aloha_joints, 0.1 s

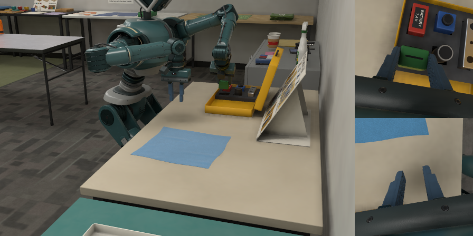R joints 102 76 -94 130 -83 94 135, 335 -293 114, 0 0 -100, -99 -16 0, 30. L joints 112 5 -120 95 113 -101 -2, 383 107 93, -14 61 -78, 98 17 -4, 45. Torso joints 306. Base. Camera 1059 -1657 598, -44 83 -35, 89 46 -1
[1.957, 0.088, -2.097, 1.663, 1.973, -1.763, -0.040, 0.41, 1.778, 1.322, -1.642, 2.267, -1.450, 1.633, 2.356, 0.28, 0.306, 0.000, 0.000, 0.000]

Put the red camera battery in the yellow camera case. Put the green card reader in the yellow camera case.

[1.934, 0.159, -2.106, 1.715, 1.948, -1.719, -0.053, 0.32, 1.777, 1.323, -1.642, 2.267, -1.450, 1.632, 2.354, 0.28, 0.306, 0.000, 0.000, 0.000]
